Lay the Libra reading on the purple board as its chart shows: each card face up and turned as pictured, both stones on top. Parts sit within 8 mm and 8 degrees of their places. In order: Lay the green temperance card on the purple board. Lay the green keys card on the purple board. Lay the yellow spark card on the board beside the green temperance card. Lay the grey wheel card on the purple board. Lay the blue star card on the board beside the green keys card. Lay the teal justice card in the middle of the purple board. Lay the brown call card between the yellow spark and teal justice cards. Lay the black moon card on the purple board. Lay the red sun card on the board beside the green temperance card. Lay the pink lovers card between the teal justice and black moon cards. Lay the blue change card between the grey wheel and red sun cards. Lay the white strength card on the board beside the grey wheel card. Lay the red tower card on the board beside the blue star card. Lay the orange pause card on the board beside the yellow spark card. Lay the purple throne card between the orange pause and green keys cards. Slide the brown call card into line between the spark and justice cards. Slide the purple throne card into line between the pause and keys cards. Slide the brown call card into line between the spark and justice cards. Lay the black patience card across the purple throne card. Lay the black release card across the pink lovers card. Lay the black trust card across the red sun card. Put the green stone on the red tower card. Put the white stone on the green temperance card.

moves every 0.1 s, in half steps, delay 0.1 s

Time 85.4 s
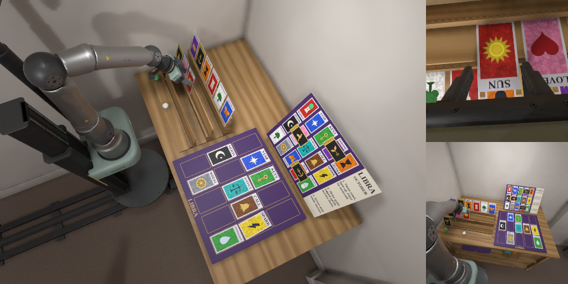C567 R468727428551583522461500592072e381633361

R505510502
R506512504
R505510502
R504506500
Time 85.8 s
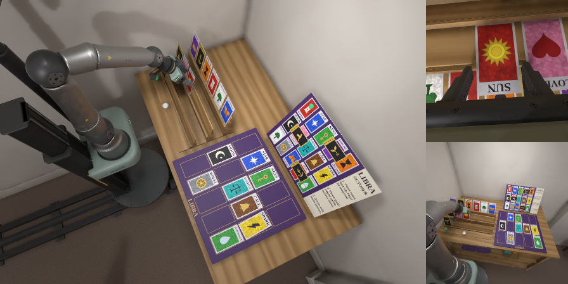C567 R469729429551583522461500592072e382633364

hold
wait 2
R504504503
R506510504
R505508502
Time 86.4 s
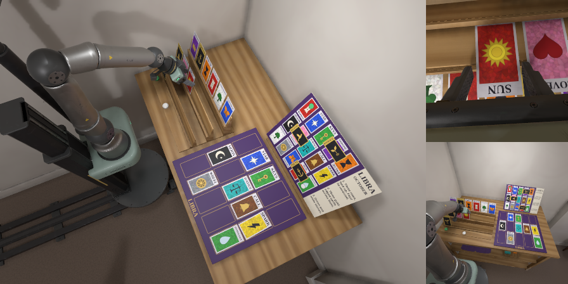C567 R470730429551583522461500592072e383633366

hold
hold
R500500500500500500493
hold
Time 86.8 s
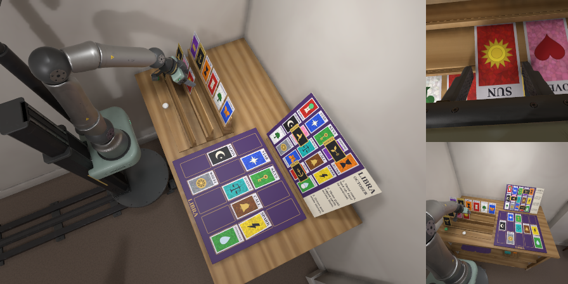C567 R470731429551583522461500592072e383633366

hold
hold
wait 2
R500478500
R497454499
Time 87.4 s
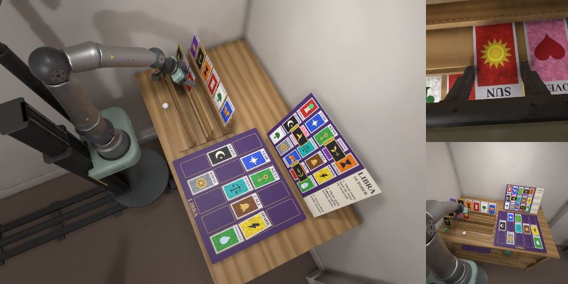C567 R470730429551583522461500592067e383633366

R492446488
R492450475
R501460444496500506500
R513476413495500512500e493504441
